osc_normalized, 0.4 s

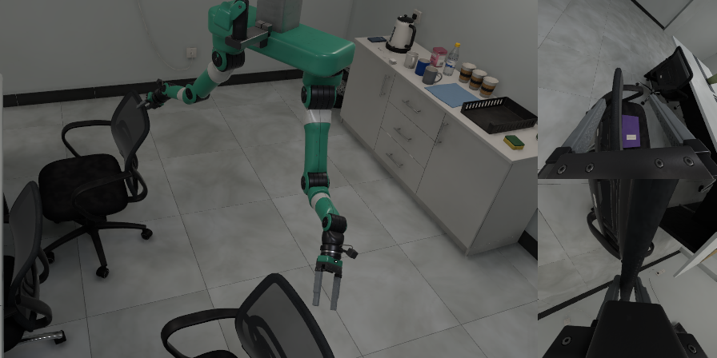R -68 -782 802, 8 -74 -67, 72 -42 55, 24. L 426 561 901, 71 41 -58, 70 -37 61, 80. Camera 1336 880 2063, -67 -42 -61, -59 80 10

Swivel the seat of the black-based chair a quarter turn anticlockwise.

[0.010, -0.012, 0.034, -0.031, -0.030, 0.021, 0.57, 0.001, -0.001, 0.000, 0.000, 0.000, -0.001, -1.00]
